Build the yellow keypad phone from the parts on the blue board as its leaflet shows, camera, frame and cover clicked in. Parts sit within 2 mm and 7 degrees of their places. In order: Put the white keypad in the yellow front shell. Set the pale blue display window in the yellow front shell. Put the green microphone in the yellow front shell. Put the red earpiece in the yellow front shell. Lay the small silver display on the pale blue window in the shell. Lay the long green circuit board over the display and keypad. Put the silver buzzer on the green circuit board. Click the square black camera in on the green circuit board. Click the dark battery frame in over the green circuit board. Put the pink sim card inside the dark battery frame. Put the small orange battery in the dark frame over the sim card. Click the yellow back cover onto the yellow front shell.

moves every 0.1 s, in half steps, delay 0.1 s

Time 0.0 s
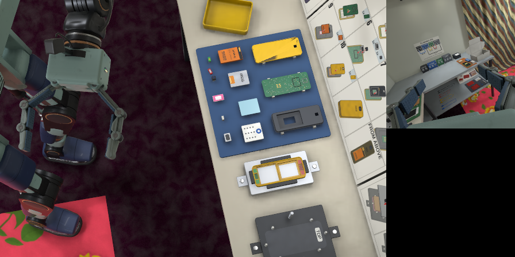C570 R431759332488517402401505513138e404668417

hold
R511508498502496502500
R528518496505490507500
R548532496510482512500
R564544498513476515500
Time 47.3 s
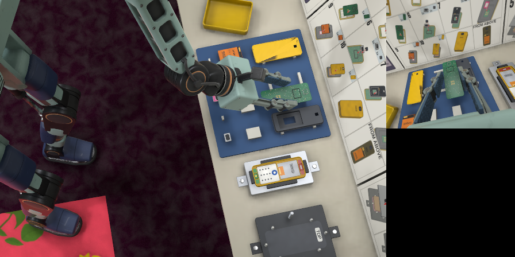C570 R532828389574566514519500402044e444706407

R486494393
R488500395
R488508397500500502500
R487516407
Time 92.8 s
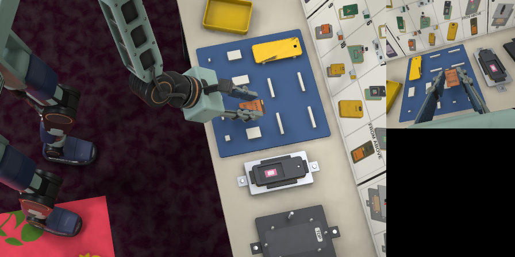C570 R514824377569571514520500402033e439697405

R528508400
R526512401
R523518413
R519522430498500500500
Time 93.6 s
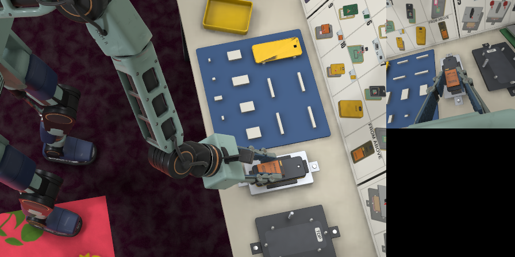C570 R522830347569571514521500402033e446712384

R502508500
hold
R500502500
hold
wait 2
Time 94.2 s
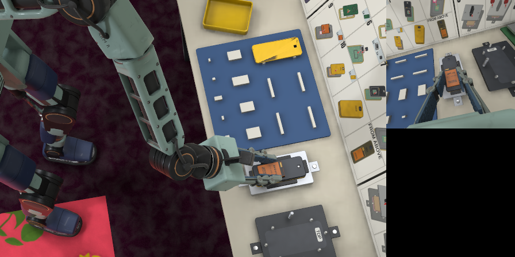C570 R523832346569571514521500402033e446713383

R500500498
R501500496
hold
R500502500
hold
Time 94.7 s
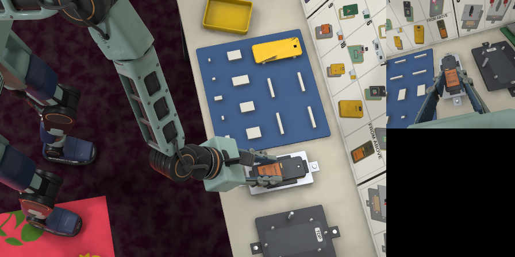C570 R523832346569571514521500402033e446713383

hold
hold
R500500500500500500510
R500500500500500500509
hold
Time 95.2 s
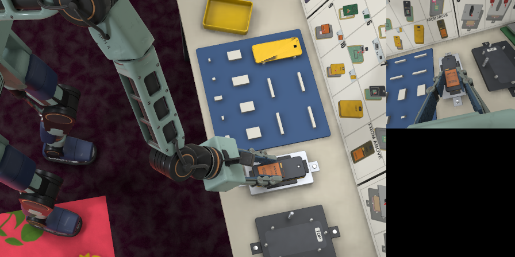C570 R523833346569571514521500402036e446714383

hold
hold
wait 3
R500486508500500500517
R502470521
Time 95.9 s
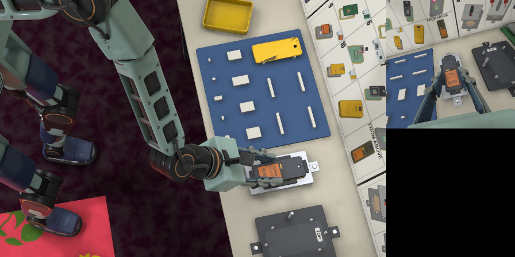C570 R523833346569571514521500402042e446714383

R503466550
R508470577500500498500
R510478596
R509486598
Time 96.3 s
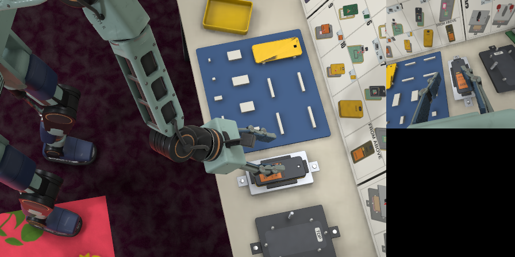C570 R524826356569571514521500402059e444707390

R509492602500500498500
R509496602
R510500603500502498500
R510502603
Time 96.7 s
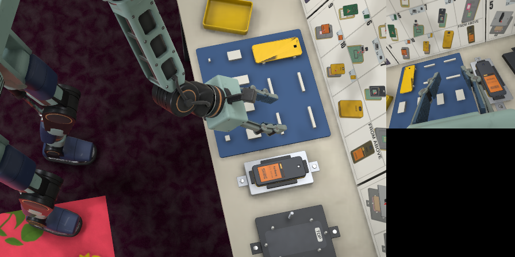C570 R525824375570570514520500402059e442702403

R509506602500500498500
R509508600501500496500
R509514598
R510518596500500498500
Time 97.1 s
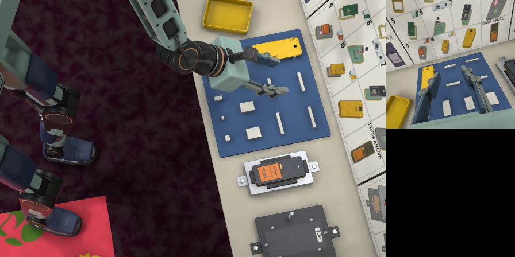C570 R527825400572568514519500402059e440702418

R508524584500502498500
R506528567
R503528544500500498500e502526527
R501524523e506520511
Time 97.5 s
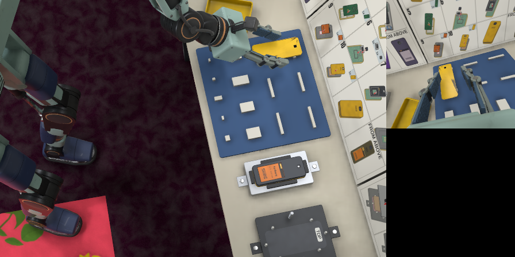C570 R529830418572568513518500402059e438707431

R502514509e505514505
hold
hold
hold
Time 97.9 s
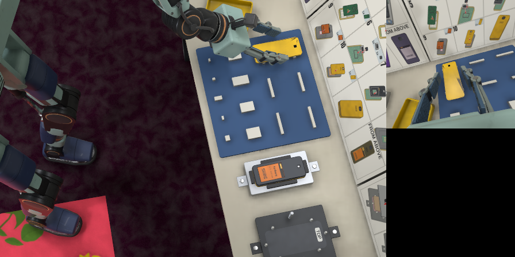C570 R529833421573567514518500402059e439710433

R500506502
R500512502502498500500
R500514502
R498512500
hold
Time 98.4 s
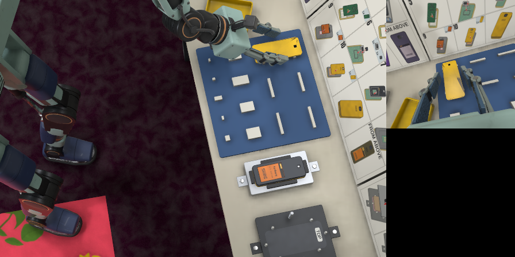C570 R529835422573567515519501402059e440712432

R500502500
hold
R500500500500500500479
hold
hold
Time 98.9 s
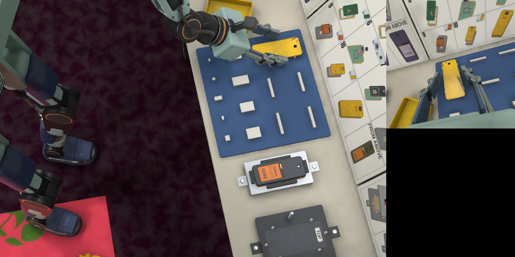C570 R529836422573567515519501402059e440712432

hold
hold
hold
hold
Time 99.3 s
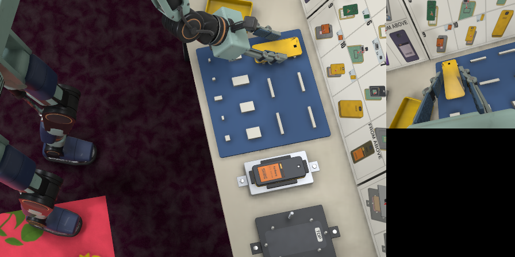C570 R529836422573567515519501402047e440712432

hold
R500486498
R500470490
R497458467
R499456440
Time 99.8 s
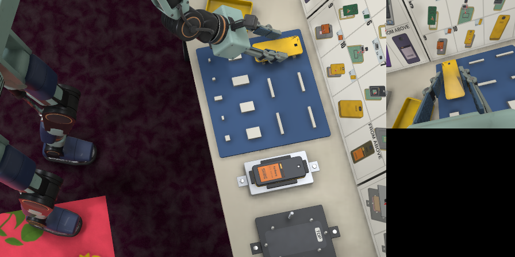C570 R529832420573567515519501402047e439710432

R497464420
R496474403
R496484397
R498488395
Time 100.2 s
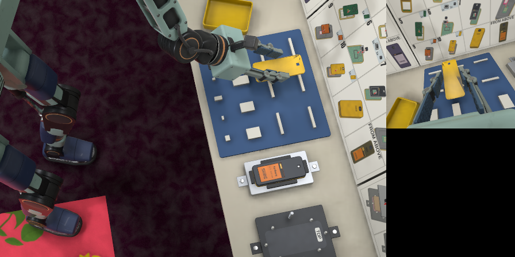C570 R528825402573567515519501402047e440703420

R498492395
R496496397
R496502397
R497504393
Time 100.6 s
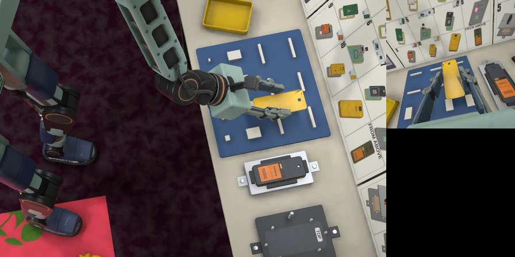C570 R528823379573567515520501402047e442703406

R498508395
R496512397
R497518411498500500500
R496524423
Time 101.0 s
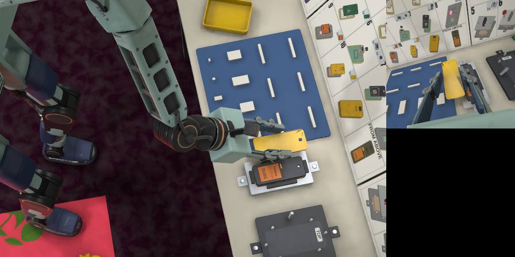C570 R527826357573567515520501402047e445708392

R499524449
R500522471500500500500
R501516488
R498512498
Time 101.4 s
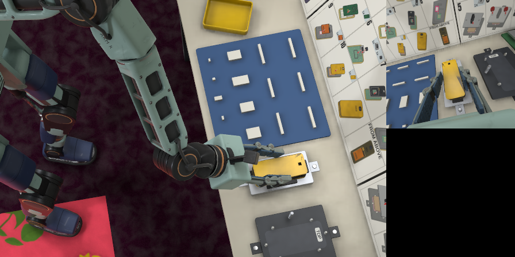C570 R527831347572567515520501402047e447714384

R498506500
R500504500
hold
hold
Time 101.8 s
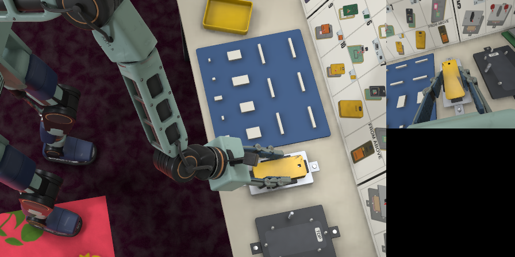C570 R527832347572567515520500402047e447716383

hold
R500506500
R498512500
R498514500
R498516500
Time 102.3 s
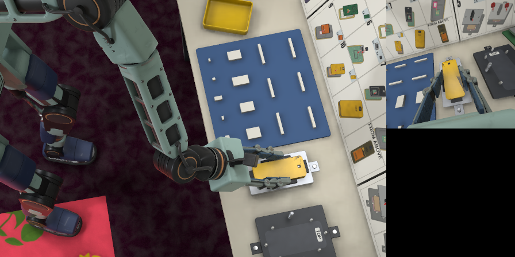C570 R527833347573567515520500402047e447717383

R498522500499500504500
R500530500499500506500
R498536500
R500540500498500508500
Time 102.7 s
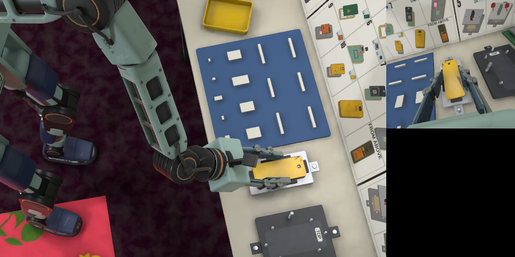C570 R527833347573567515520500402047e448718382

hold
hold
R498532500499500506500
R498524500499500504500
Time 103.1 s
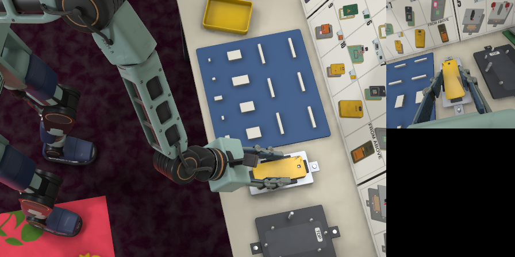C570 R527833347573567515521500402047e448718382

R500516500
R500508500500500502500
R500500500500500500500
R500494500
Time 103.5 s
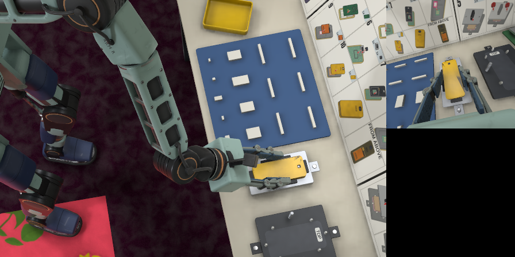C570 R527833347573567515520500402047e448717383

R500492500
hold
hold
hold
R500504500
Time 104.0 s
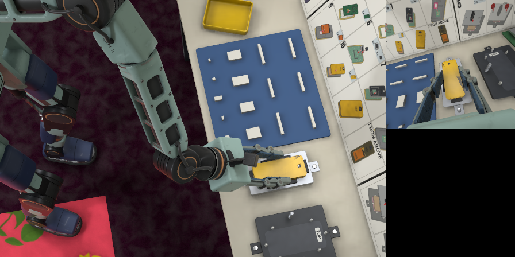C570 R527832347573567515521500402047e447716383

R500508500500500498510
R500506500500500498509
hold
hold
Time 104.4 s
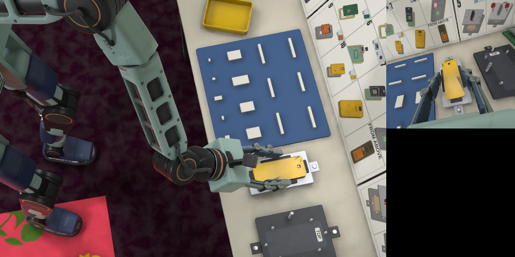C570 R527833347573566516521500402056e447717382

hold
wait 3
R498488500
R494472499500500500534
R482458496
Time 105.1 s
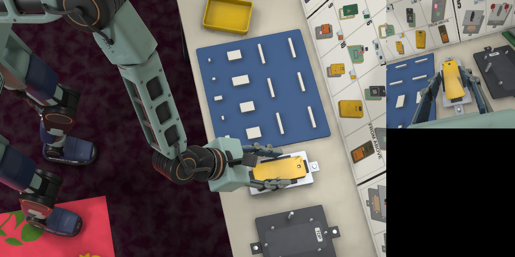C570 R526832347573566516521500402056e447716382

R471452494
R461446492
R457444493
R459448493
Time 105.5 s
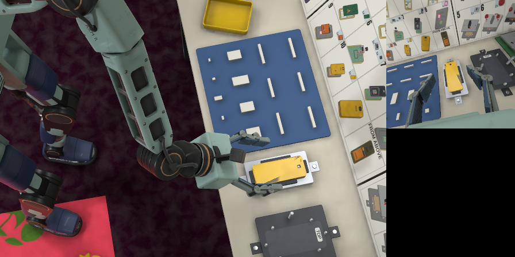C570 R520821345573566515520500402090e443707383

R464456494
R475466494
R482478496
R492490498
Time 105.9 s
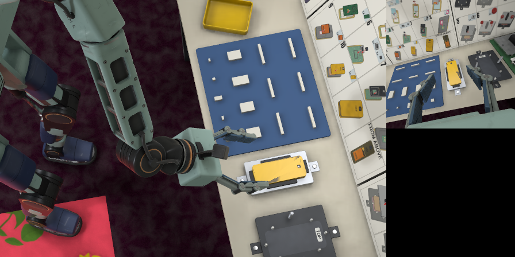C570 R513812344573566515520500402090e438698384

hold
hold
hold
hold
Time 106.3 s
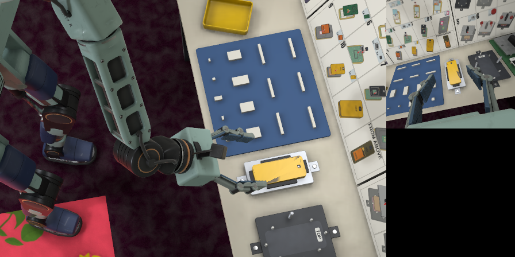C570 R512811344573566516521500402090e437696384

hold
hold
hold
hold
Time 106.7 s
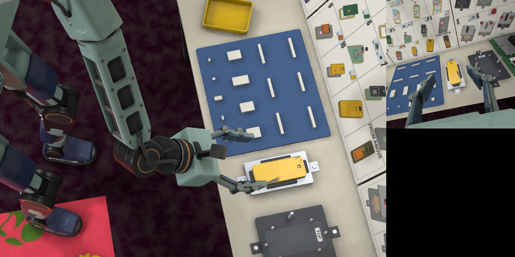C570 R512811344573566516521500402090e437696384

hold
hold
hold
hold
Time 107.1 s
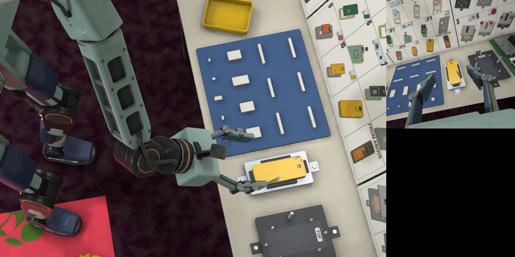C570 R512811344573566516521500402090e437696384

done
